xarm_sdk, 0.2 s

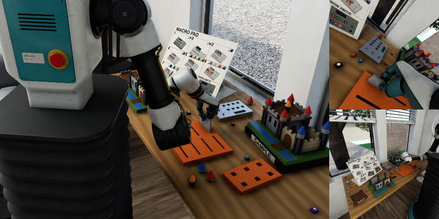R 352 -435 65, -1 0 -100, 44 -90 0, 2, tips 15 37 125, 24 54 126, 7 54 126, -10 40 66, -21 39 59. Base. Camera -746 -357 728, 86 7 -50, 8 -100 0
arm.set_servo_cartesian([351.5, -434.6, 64.7, -179.7, 0.4, 26.3])
arm.set_gripper_position(21)
arm.move_thumb(15.2, 36.9, 124.8)
arm.move_index(24.0, 54.4, 125.5)
arm.move_middle(6.6, 54.1, 125.6)
arm.move_ring(-9.7, 40.5, 65.5)
arm.move_little(-21.1, 38.9, 58.7)
base.move(0.0, 0.0, 0.0)

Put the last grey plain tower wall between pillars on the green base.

arm.set_servo_cartesian([351.5, -434.6, 64.9, -179.7, 0.4, 26.3])
arm.set_gripper_position(0)
arm.move_thumb(16.2, 51.5, 120.0)
arm.move_index(23.0, 49.4, 123.5)
arm.move_middle(5.6, 48.1, 122.6)
arm.move_ring(-9.7, 40.4, 62.9)
arm.move_little(-20.0, 38.6, 56.1)
base.move(0.1, 0.0, 0.0)
